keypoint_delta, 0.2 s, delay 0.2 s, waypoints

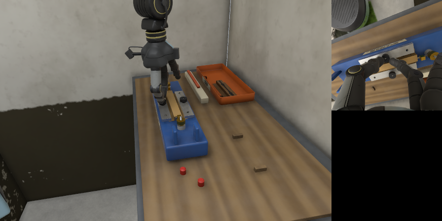R -37 338 689, 1 100 0, 24 0 97, 12, tips 0 -19 176, 30 124 158, 0 17 178, -30 124 157. Camera 455, -4 50 86, 100 7 0

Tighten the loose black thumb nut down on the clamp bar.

R499500499521501508476501492t500500500i500501499m500500500
